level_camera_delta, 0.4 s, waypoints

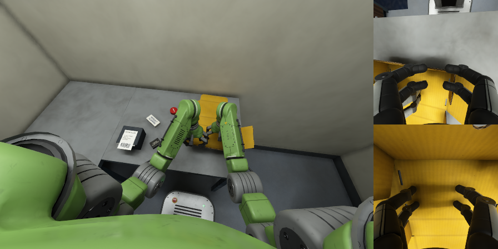R 179 730 373, 0 100 1, -99 0 17, 77, tips 19 -46 147, 18 47 147, -18 46 146, -18 -45 147. L 50 675 303, 16 97 -16, -97 18 13, 30, tips 18 23 131, 18 -23 130, -18 -23 130, -18 22 129. Base. Head 10 58. Camera 748, 0 85 53, 100 0 0

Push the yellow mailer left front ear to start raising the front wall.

R500512497498499500485t500500500i500494500m500500500r500507501 L508486539500500500500t500500500i500500500m500499500r500502502 B500500500 E499500
